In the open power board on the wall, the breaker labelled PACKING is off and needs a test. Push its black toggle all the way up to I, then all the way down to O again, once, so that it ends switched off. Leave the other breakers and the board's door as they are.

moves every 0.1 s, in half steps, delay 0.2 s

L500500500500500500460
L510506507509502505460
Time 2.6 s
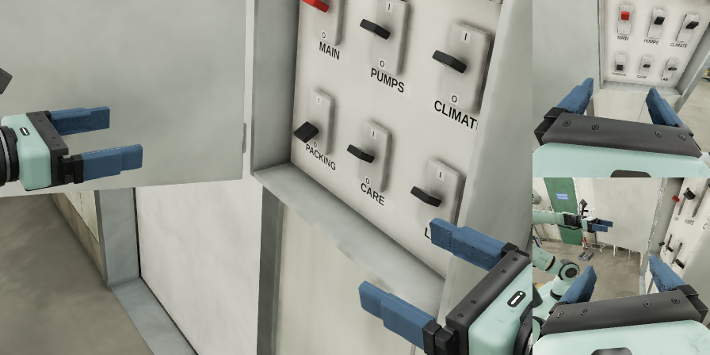C529 R534596384433507574571476566094e509583302 L458596444584507554553507416094e420591339

L526512516520504514460
L544522529533506523482
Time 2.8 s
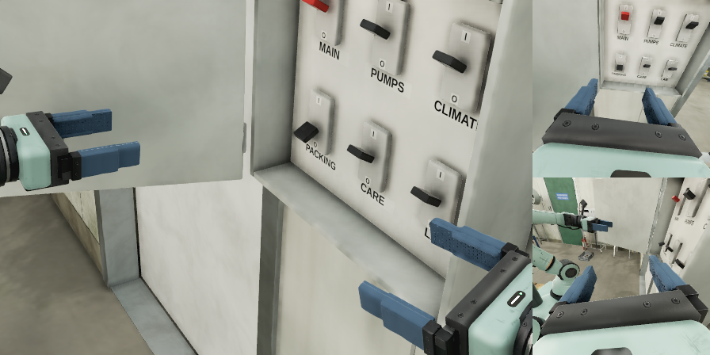C529 R534596384433507574571476566094e509583302 L459596445584507554553509416054e419590339

L559528540545506532500
L567532545550506537500e497466552
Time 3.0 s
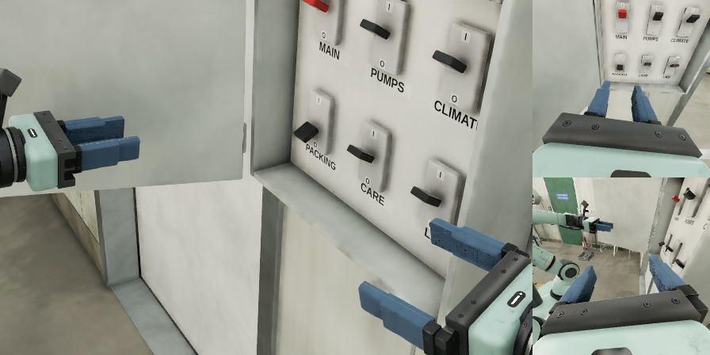C529 R534596383433507574571476566094e509583302 L462598447585507553551520416036e418589341

L570532545553508540500e504464559
L572530547555508538500e511464563
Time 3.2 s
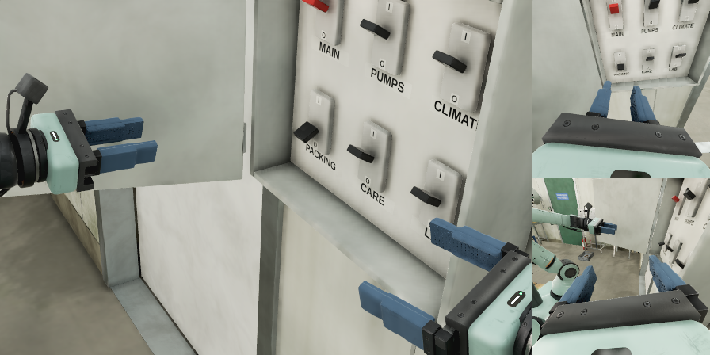C529 R534596384433507574571476566094e509583302 L470601452585509552544542421036e417586346

L572530547555508538500e516468568
L570528548555508538500e523470569
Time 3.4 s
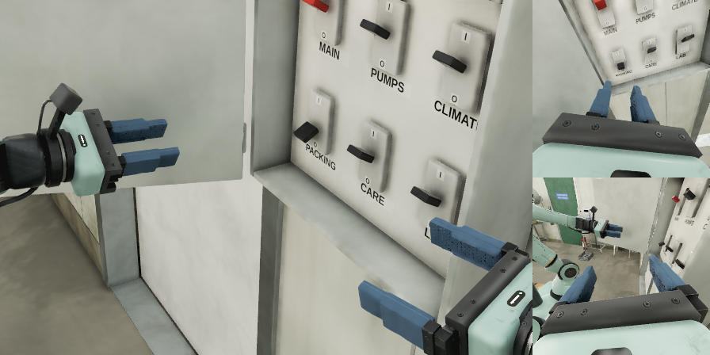C529 R534596384433507574571476566094e509583302 L476604456585511552536560428036e418582351

L570526548555508538500e528472569
L572524547555508538500e534474569
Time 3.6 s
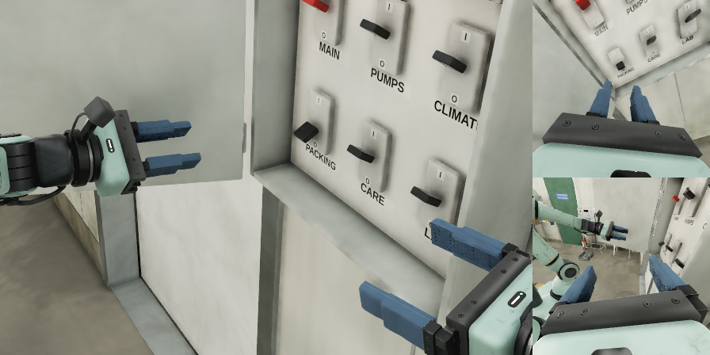C529 R534596383433507574571476566094e509583302 L483607460585512551526575439036e420580358

L573524548555508538500e538478567
L573520548555508538500e540482566
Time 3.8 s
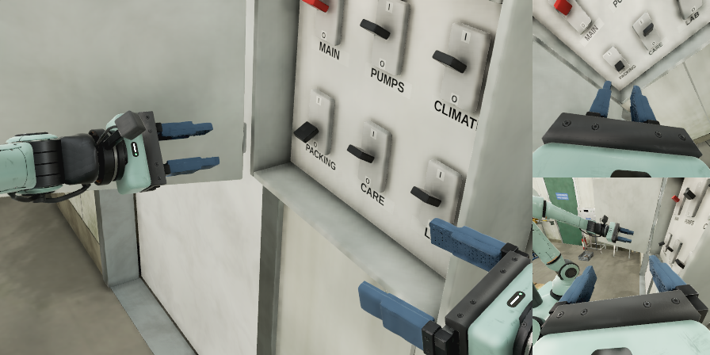C529 R534596384433507574571476566094e509583302 L489609465585514551515586452036e423577364

L573518548555510538500e541488564
L566512544549508536500
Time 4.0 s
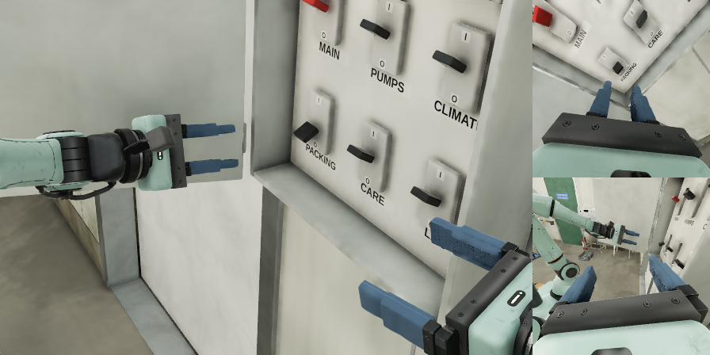C529 R534596384433507574571476566094e509583302 L494610468584515552506593463036e426575370

L555508538542506529500
L537502525529504519500
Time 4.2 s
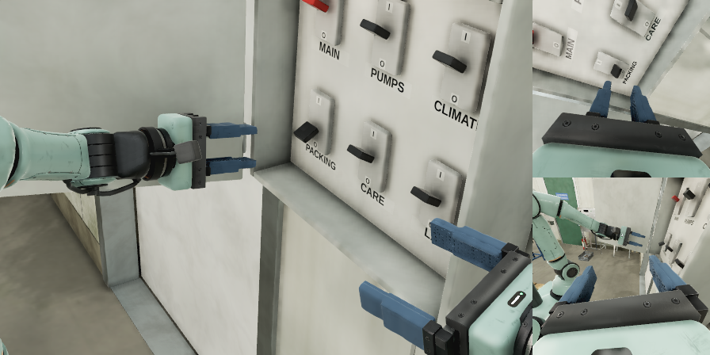C529 R534596384433507574571476566094e509583302 L502612473584517552492598481036e430575375

L519500512
hold
